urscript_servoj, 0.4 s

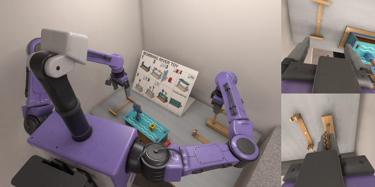R joints 80 67 106 84 -55 -121 -10, 534 -444 146, -1 -4 -100, 93 -38 0, 10. L joints 147 10 33 103 -12 -66 40, 474 93 192, 0 0 -100, -35 -94 0, 94. Torso joints 739. Base. Camera -171 -330 898, 65 30 -70, 36 -93 -7
servoj([1.3986, 1.1695, 1.8516, 1.4708, -0.9605, -2.1106, -0.1780]) # right
rq_move(228) # right
servoj([2.5733, 0.1686, 0.5735, 1.7975, -0.2009, -1.1530, 0.6911]) # left
rq_move(0) # left
set_torso([0.739])
set_base([0.000, 0.000, 0.0000])

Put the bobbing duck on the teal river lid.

servoj([1.5854, 1.2332, 1.8311, 1.6913, -0.6571, -2.3804, 0.1787]) # right
rq_move(255) # right
servoj([2.5753, 0.1697, 0.5737, 1.7987, -0.2005, -1.1538, 0.6913]) # left
set_base([0.000, 0.000, -0.0002])
